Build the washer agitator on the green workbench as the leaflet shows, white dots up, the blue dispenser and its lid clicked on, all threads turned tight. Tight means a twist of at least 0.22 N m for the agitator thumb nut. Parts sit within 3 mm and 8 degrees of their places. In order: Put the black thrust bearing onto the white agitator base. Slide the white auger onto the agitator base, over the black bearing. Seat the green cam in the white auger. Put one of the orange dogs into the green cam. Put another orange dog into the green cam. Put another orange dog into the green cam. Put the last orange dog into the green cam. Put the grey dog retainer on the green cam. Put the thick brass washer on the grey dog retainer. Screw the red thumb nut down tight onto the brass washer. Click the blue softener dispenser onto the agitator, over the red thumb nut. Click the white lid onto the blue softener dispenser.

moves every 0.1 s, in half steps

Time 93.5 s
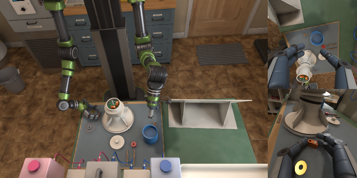C553 R409786416584538462472471409023t500479646i512519647m488520647e373706486 L501725380500600500468500405042t500530645i512471647m488471647e493703476

Rt500506498i500497499m500495498
hold
Rt500506498i500496499m500493498
hold
hold
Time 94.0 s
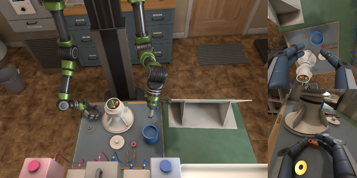C553 R409786416584538462472471409019t500482645i512515645m488520647e373706486 L501725380500600500468500405042t500530645i512471647m488471647e493703476

R501472502499500503500m500492498
R503448501497500508500
R506434504490506523500
R508432505482514541500
R514426508479524555500
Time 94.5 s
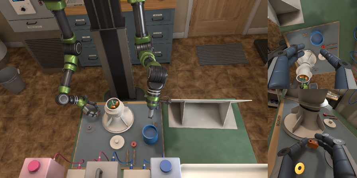C553 R409777416576548457474462411019t500482645i512514645m488520647e377707499 L501725380500600500468500405042t500530645i512471647m488471647e493703476

R517414506478534564500
R519400505477546563500
R520388503476556554500
R523378504473566541500
R527374503471572524500
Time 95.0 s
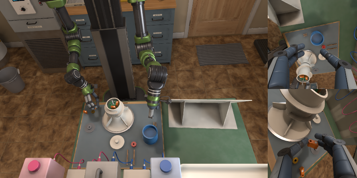C553 R413758416533562429466438429019t500482645i512514645m488520647e375705526 L501725380500600500468500405042t500530645i512471647m488471647e493702475

R536372503468574506500
R546376503465572488500
R563388503466568468500
R581402503469562452500
R595424502476554438500
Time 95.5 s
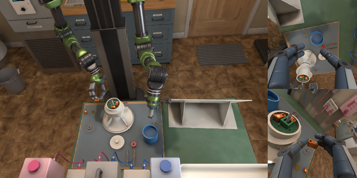C553 R421737415502545411436432465019t500482645i512514645m488520647e359702530 L501725380500600500468500405042t500530645i512471647m488471647e493702475

R606446502482546432500
R606466502488536430500
R598486503491528433500
R572518504496518450500
R546548503
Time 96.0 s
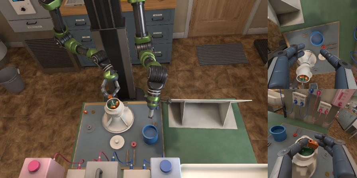C553 R442731415495537407406467491019t500482645i512514645m488520647e359704519 L501725380500600500468500405042t500530645i512471647m488471647e493702475

R522548502
hold
hold
hold
hold
hold
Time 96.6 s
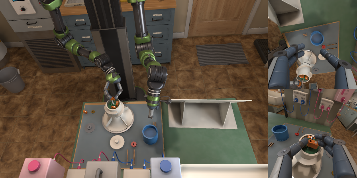C553 R443736415496537407405470492019t500482645i512514645m488520647e360705517 L501725380500600500468500405042t500530645i512471647m488471647e493702476

R500512504500504500500
R500524504500506500500
R500530504500506500500
R499526503500504500500
R499518503t500504499m500491497
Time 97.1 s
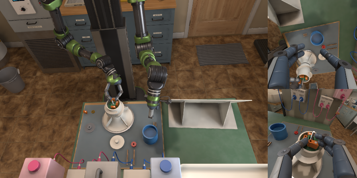C553 R443740415493537408405470495019t500482645i512514645m488520647e360705516 L501725380500600500468500405042t500530645i512471647m488471647e493702475

hold
hold
hold
Rt500503499m500494498
Rt500501500m500498499
Rt500499500i500501500m500501500
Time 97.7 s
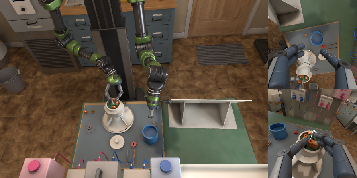C553 R443741415493537407405470495019t500482645i512514645m488520647e360705516 L501725380500600500468500405042t500530645i512471647m488471647e493702475

Rt500497500i500502500m500502500
Rt500496500i500504500m500503500
Rt500495500i500504500
Rm500502500
Rt500495501m500501500
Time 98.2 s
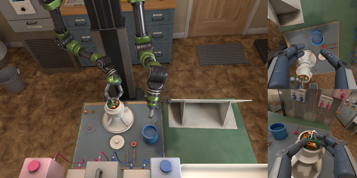C553 R443741415493537407405470495025t500479644i512518645m488524647e360705516 L501725380500600500468500405042t500530645i512471647m488471647e493702475

R499498503
R499486503t500495501
R499468503
R501448502i500501500
R501440502t500500501i500503501
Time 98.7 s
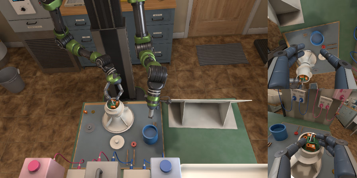C553 R443737415493537408405470495030t500475645i512519645m488524647e360705516 L501725380500600500468500405042t500530645i512471647m488471647e493702475

R500452504i500503501
Rt500501500i500503501
R499488503i500502501m500499500
hold
Ri500501500
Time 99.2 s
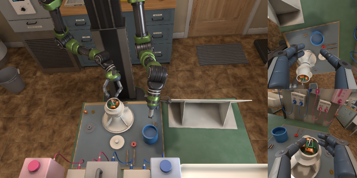C553 R443731415493538408405470495030t500476645i512523647m488523647e360705516 L501725380500600500468500405042t500530645i512471647m488471647e493702475

hold
R494498502508504499500t500499500i500501500m500501500
R488498502524510495500
R477496502544518492500
R468498502562522489500
R462500502577522487500
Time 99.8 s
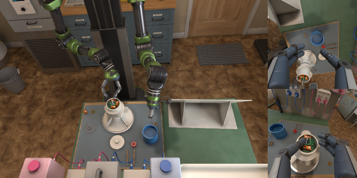C553 R440732415488555417403474497032t500475645i512523647m488524647e363706515 L501725380500600500468500405042t500530645i512471647m488471647e493702475

R460502503586516488500
R458504503590508489500
R458508501591500491500
R439524504576494492500
R412550511549494494500
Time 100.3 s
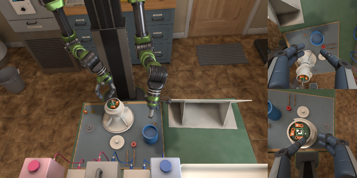C553 R432734416489592463402485491032t500475645i512523647m488524647e377708505 L501725380500600500468500405042t500530645i512471647m488471647e493702476

R384578517
R373598521
R370610525
R372616524
R377616520501500502500
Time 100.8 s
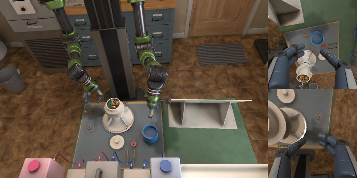C553 R408753420492596473402488487032t500475645i512523647m488524647e375707516 L501725381500600500468500405042t500530645i512471647m488471647e493703476

R385610519
R397598516
R410584516
R432562513
R459536510
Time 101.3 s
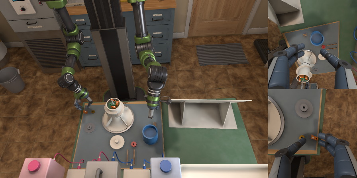C553 R387773423492596473402488487032t500475645i512523647m488524647e378706521 L501725380500600500468500405042t500530645i512471647m488471647e493702475

hold
R494504502
hold
hold
hold
hold
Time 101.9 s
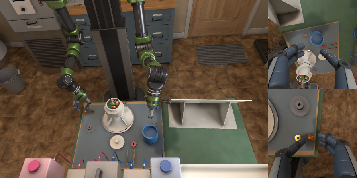C553 R385775423491596473402487487032t500475645i512523647m488524647e379706521 L501725380500600500468500405042t500530645i512471647m488471647e493702476

R499516503
R499534503500502500500
R499546503
R501548502
R501544502
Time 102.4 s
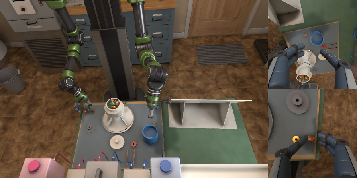C553 R385782423491596474402487488032t500475645i512523647m488524647e379706520 L501725380500600500468500405042t500530645i512471647m488471647e493702476

R501538502
R499524503
hold
hold
R501500502
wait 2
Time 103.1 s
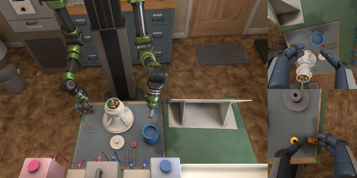C553 R385786423491596474402487488032t500475645i512523647m488524647e379706519 L501725380500600500468500405042t500530645i512471647m488471647e493702476

hold
hold
R501500502
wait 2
Rt500505500i500495500m500494500
hold
Ri500495500m500494500
Rt500501500i500499500m500498499
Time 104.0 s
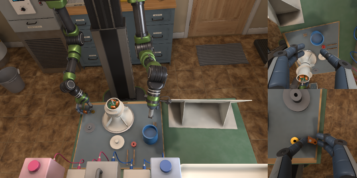C553 R385786423491596474402487488023t500479645i512519647m488519647e379706519 L501725380500600500468500405042t500530645i512471647m488471647e493702476

Rt500503499i500498499m500496499
Rt500506498i500496499m500495498
hold
Rt500506498i500497499m500494498
Rt500505499
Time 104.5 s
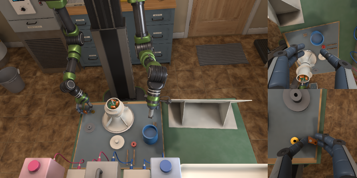C553 R385786423491596474402487488019t500481644i512515645m488519647e379706519 L501725380500600500468500405042t500530645i512471647m488471647e493702476

Rm500493498
R500498500i500499500
Rt500502500i500501501m500494499
R500494500t500501500i500502501m500496499
R503472501
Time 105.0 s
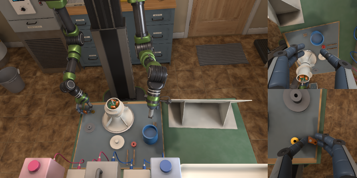C553 R385786423491596474402487488020t500480645i512516646m488519647e379706519 L501725380500600500468500405042t500530645i512471647m488471647e493702476

R511444500
R532414494
R553392488
R574378480
R586368478
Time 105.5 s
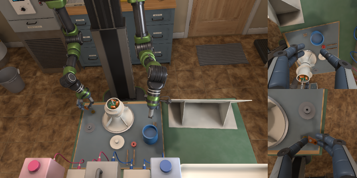C553 R394767421490596473402487488020t500480645i512516646m488519647e377706520 L501725380500600500468500405042t500530645i512471647m488471647e493702476

R595364474501500497500
R596368476499498498500t500504499i500499500m500495499
R585394480493486503500
R566422487482470509500t500505498i500498499m500494498
R543452494472454515500m500493498
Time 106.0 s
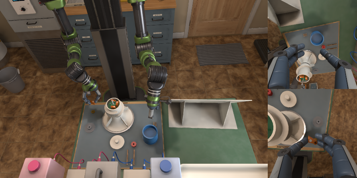C553 R410746416491595470403485483019t500481645i512515646m488519647e375707512 L501725380500600500468500405042t500530645i512471647m488471647e493702476

R526472501464442518500
R516484502461434521500t500505499i500498500m500492498
R511488502459430522500t500504499i500499500 L499498503
R510490503462430523500t500502500i500501501m500494499
R510490503463430525500
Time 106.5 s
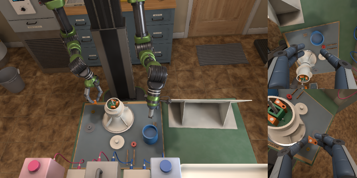C553 R414742415499581441425460447019t500481645i512514646m488519647e373706518 L501725380500600500468500405042t500530645i512471647m488471647e493702476

R511490502463430525500m500495498
R511490500463428527500
R511490500465428526500
R511490500466428528500
R511490500466428528500
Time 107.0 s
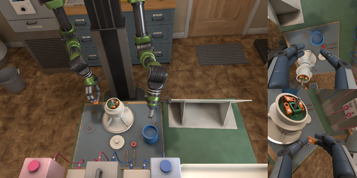C553 R417739414518566427466435433019t500480645i512515646m488519647e370705523 L501725380500600500468500405042t500530645i512471647m488471647e493702475

R511490500467428530500
R512488498468428529500
R512488498469428531500
R512488498469428531500
R511490496472428532500
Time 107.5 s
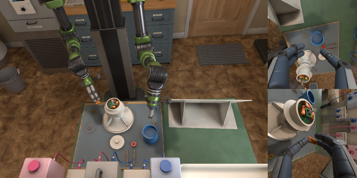C553 R420737414543556429514418444019t500480645i512515646m488519647e370705524 L501725380500600500468500405042t500530645i512471647m488471647e493702475

R511490496472428532500
R513488495473428534500
R513488495474428534500
R513488495475428535500
R513490495475428535500
